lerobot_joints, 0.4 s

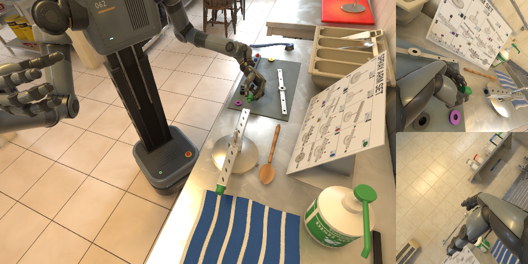R joints 15 23 32 107 -88 58 -143, 547 -280 1349, 30 95 11, 93 -32 18, 96, tips 17 -13 122, 29 106 123, 6 107 125, -18 107 121. L joints -21 20 9 117 59 -43 48, 499 302 926, 43 -83 -37, -81 -53 26, 15, tips 16 -30 123, 25 -63 125, 6 -61 124, -13 -42 57. Torso joints 746. Base. Camera 955 -247 1529, -56 33 -76, 59 80 -9
{"right_j1.pos": 15.0, "right_j2.pos": 22.8, "right_j3.pos": 31.6, "right_j4.pos": 107.2, "right_j5.pos": -87.9, "right_j6.pos": 58.2, "right_j7.pos": -143.1, "right_grip.pos": 100, "right_thumb_x.pos": 16.8, "right_thumb_y.pos": -12.7, "right_thumb_z.pos": 121.9, "right_index_x.pos": 29.1, "right_index_y.pos": 106.0, "right_index_z.pos": 123.5, "right_middle_x.pos": 5.6, "right_middle_y.pos": 107.0, "right_middle_z.pos": 124.6, "right_ring_x.pos": -18.0, "right_ring_y.pos": 106.8, "right_ring_z.pos": 121.1, "left_j1.pos": -21.3, "left_j2.pos": 19.5, "left_j3.pos": 8.6, "left_j4.pos": 116.8, "left_j5.pos": 58.7, "left_j6.pos": -43.2, "left_j7.pos": 48.3, "left_grip.pos": 16, "left_thumb_x.pos": 16.1, "left_thumb_y.pos": -30.0, "left_thumb_z.pos": 123.1, "left_index_x.pos": 24.9, "left_index_y.pos": -63.0, "left_index_z.pos": 124.7, "left_middle_x.pos": 5.6, "left_middle_y.pos": -60.7, "left_middle_z.pos": 124.0, "left_ring_x.pos": -13.5, "left_ring_y.pos": -42.0, "left_ring_z.pos": 56.6, "t1.pos": 746.2, "forward.pos": 0.0, "left.pos": 0.0, "turn_left.pos": 0.0}

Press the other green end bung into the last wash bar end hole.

{"right_j1.pos": 15.0, "right_j2.pos": 22.8, "right_j3.pos": 31.6, "right_j4.pos": 107.3, "right_j5.pos": -87.9, "right_j6.pos": 58.2, "right_j7.pos": -143.1, "right_grip.pos": 100, "right_thumb_x.pos": 16.8, "right_thumb_y.pos": -12.7, "right_thumb_z.pos": 121.9, "right_index_x.pos": 29.1, "right_index_y.pos": 105.9, "right_index_z.pos": 123.5, "right_middle_x.pos": 5.6, "right_middle_y.pos": 107.0, "right_middle_z.pos": 124.6, "right_ring_x.pos": -18.0, "right_ring_y.pos": 106.8, "right_ring_z.pos": 121.1, "left_j1.pos": -18.3, "left_j2.pos": 15.0, "left_j3.pos": 6.0, "left_j4.pos": 112.7, "left_j5.pos": 64.9, "left_j6.pos": -37.3, "left_j7.pos": 44.1, "left_grip.pos": 0, "left_thumb_x.pos": 22.0, "left_thumb_y.pos": -61.0, "left_thumb_z.pos": 110.1, "left_index_x.pos": 23.9, "left_index_y.pos": -45.0, "left_index_z.pos": 117.8, "left_middle_x.pos": 5.6, "left_middle_y.pos": -46.9, "left_middle_z.pos": 117.0, "left_ring_x.pos": -13.5, "left_ring_y.pos": -42.8, "left_ring_z.pos": 55.9, "t1.pos": 746.2, "forward.pos": 0.0, "left.pos": 0.0, "turn_left.pos": 0.0}
